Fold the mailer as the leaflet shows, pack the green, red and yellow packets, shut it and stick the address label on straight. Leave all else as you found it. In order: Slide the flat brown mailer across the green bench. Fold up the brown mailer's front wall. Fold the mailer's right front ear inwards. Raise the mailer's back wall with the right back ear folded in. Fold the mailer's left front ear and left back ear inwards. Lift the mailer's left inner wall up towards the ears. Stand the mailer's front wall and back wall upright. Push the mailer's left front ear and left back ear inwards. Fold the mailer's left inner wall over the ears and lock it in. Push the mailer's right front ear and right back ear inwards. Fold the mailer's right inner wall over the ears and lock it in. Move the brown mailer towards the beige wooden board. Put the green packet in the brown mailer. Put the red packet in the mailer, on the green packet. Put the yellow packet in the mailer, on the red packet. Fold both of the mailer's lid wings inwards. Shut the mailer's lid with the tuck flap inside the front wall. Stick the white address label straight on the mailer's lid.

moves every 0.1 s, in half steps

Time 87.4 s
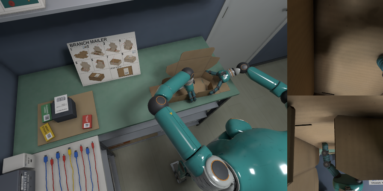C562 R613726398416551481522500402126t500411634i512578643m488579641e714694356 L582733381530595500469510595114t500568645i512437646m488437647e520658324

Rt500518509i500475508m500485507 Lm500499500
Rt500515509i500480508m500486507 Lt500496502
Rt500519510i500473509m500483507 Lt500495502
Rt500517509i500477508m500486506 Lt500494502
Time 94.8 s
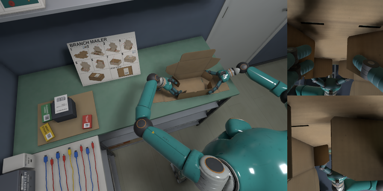C562 R612727399416551482521500402126t500408634i512575646m488577645e714694356 L560725388575564517478500598060t500537645i512458647m488460647e504679305

Rt500513507i500489503m500492503 L449500489499500505500t500512501i500493500m500491500
Rt500511506i500491503m500493503 L431496483494500520500t500503500i500500499m500498500e478464487
Ri500490504m500492504 L432492485495500526500t500507499i500494499m500492499e481454492
Rt500516509i500485505m500487505 L463496492496500516500m500494499e491474496
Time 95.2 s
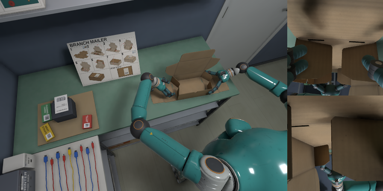C562 R612727399416551481522500402126t500408634i512576646m488578644e714694356 L547725385567573515478500597078t500548646i512453647m488453647e500673302

Rt500521511i500480506m500482506 Li500495500
Rt500520510i500482505m500484505 Lm500498500
Rt500519510i500484505m500487505
Rt500517509i500485505m500490504
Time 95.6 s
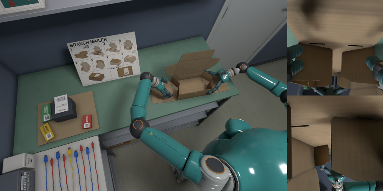C562 R612727399416551481522500402126t500407634i512575646m488577645e714694356 L546725385565574515478500598088t500553645i512448647m488448646e500673302

R500500500t500513508i500489504m500493503
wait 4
Rt500513507i500489504
Rt500510506i500492503m500496502
Rt500508505i500494503m500497502
Rt500507504i500494502m500497501
Rt500506504i500495502
Rt500505503m500497501
Rt500506504i500494502m500497502
Rt500508505i500493503m500496502
Rt500509505i500492503m500494503
Rt500508505i500493503
Rt500507504i500494502m500495502
Ri500493502 L502498499
hold
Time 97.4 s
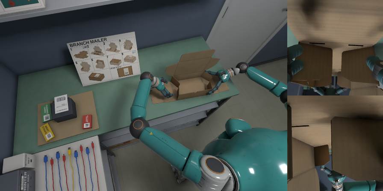C562 R612727399416551481522500402126t500407634i512576646m488578644e714694356 L546725384565574515478500598088t500553645i512448647m488448646e500673302

Rt500509505i500492503m500494502 L500500500
Rt500513508i500488505m500490504
Rt500506504i500494502m500495502 L479492496498496501500t500490500i500509500m500509500
Rt500499500i500500499m500501500 L443476487492492507500t500487500i500512500m500512500
Rt500498498i500502499m500503499 L414466482488488512500i500512500m500512500
